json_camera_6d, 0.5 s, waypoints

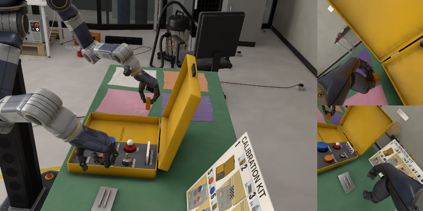R -171 160 843, -6 86 50, 92 -14 35, 42, tips 15 18 124, 24 75 125, 6 75 125, -10 40 66, -22 39 60. L -46 -23 1371, -5 87 50, -100 -5 -2, 15, tips 16 -32 124, 24 -62 125, 6 -62 125, -10 -43 56, -22 -42 51. Base. Camera 771, 6 -86 -50
{"right": {"position": [-0.171, 0.160, 0.843], "rotation": [-0.377, -0.484, 0.790, 0.924, -0.141, 0.354], "gripper": 0.042, "thumb": [0.015, 0.018, 0.124], "index": [0.024, 0.075, 0.125], "middle": [0.006, 0.075, 0.125], "ring": [-0.010, 0.040, 0.066], "little": [-0.022, 0.039, 0.060]}, "left": {"position": [-0.046, -0.023, 1.371], "rotation": [-0.008, 0.496, -0.868, -0.999, -0.049, -0.018], "gripper": 0.015, "thumb": [0.016, -0.032, 0.124], "index": [0.024, -0.062, 0.125], "middle": [0.006, -0.062, 0.125], "ring": [-0.010, -0.043, 0.056], "little": [-0.022, -0.042, 0.051]}, "base": [0.000, 0.000, 0.000]}

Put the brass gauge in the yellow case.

{"right": {"position": [-0.172, 0.160, 0.843], "rotation": [-0.377, -0.484, 0.790, 0.924, -0.142, 0.354], "gripper": 0.042, "thumb": [0.015, 0.018, 0.124], "index": [0.024, 0.075, 0.125], "middle": [0.006, 0.075, 0.125], "ring": [-0.011, 0.040, 0.066], "little": [-0.021, 0.039, 0.060]}, "left": {"position": [-0.192, 0.017, 1.253], "rotation": [-0.010, 0.498, -0.867, -0.998, -0.052, -0.018], "gripper": 0.000, "thumb": [0.018, -0.054, 0.116], "index": [0.022, -0.051, 0.121], "middle": [0.005, -0.052, 0.121], "ring": [-0.010, -0.044, 0.055], "little": [-0.022, -0.042, 0.051]}, "base": [0.000, 0.000, 0.000]}
